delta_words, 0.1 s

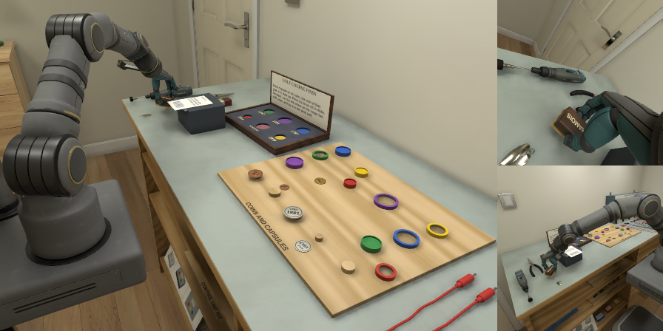R -270 413 1146, 0 100 0, 53 0 85, 29, tips 12 17 105, 17 58 105, 4 59 105. Base. Camera 456, 0 50 87, 100 0 0

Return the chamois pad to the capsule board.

R left 4 up 7 near 7 tipaway 0 close 15t501517497i500490497m499494498 B500500500
